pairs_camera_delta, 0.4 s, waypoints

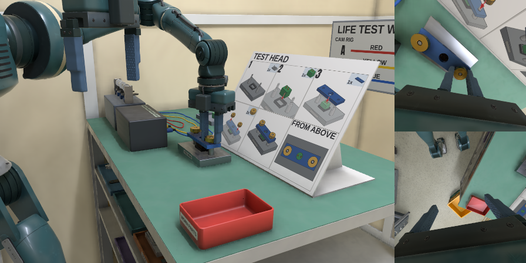R -136 -83 523, 1 96 29, 46 -26 85, 110. L 36 14 866, 1 96 29, 80 17 -58, 28. Base. Camera 1178, -1 -96 -29

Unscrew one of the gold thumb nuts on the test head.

R: position x=+0 y=+0 z=+0 | L: rotation rx=-0.4 ry=-53.2 rz=-15.9 grip=-28
